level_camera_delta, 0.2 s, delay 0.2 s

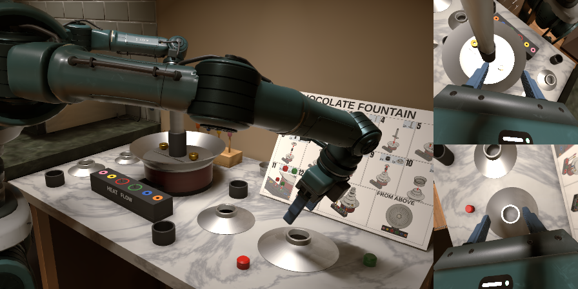R 174 393 737, -35 88 31, 68 1 73, 70. L -151 283 1169, -13 74 -66, -98 0 20, 70. Base. Camera 487, 0 32 95, 100 -1 0

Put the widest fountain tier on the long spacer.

R508506499500502500500 L427492543512530496500
